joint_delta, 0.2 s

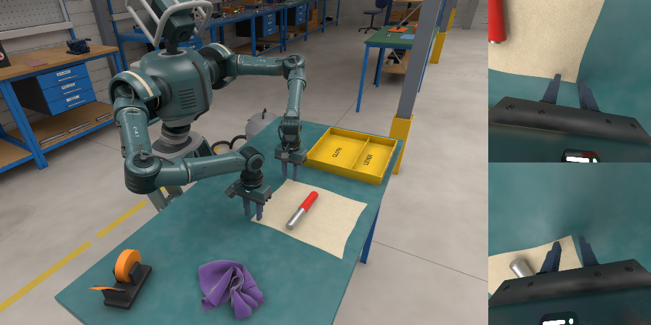R joints 71 40 -90 101 -107 81 -25, 442 -163 25, 0 -1 -100, -100 5 0, 35. L joints 90 24 -115 94 -92 65 -22, 453 89 25, 1 0 -100, -100 4 -1, 33. Torso joints 411. Base. Camera 846 -793 693, -48 70 -53, 84 54 -5

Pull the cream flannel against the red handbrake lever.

R494485497486494494503500 L491493497495493494505500 B500500500
